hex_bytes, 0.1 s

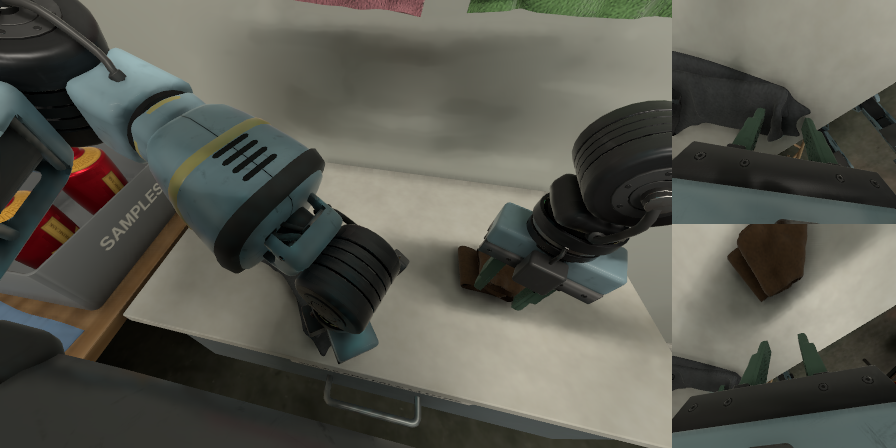R 226 324 154, 0 100 0, 80 0 -60, 39. L -1 406 135, -6 99 14, 38 15 -92, 53. Base. Head 12 50. Camera 1220, 0 77 64, 100 0 0

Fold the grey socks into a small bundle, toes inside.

800800800800800800A5580080380D80080080085A800800800800800
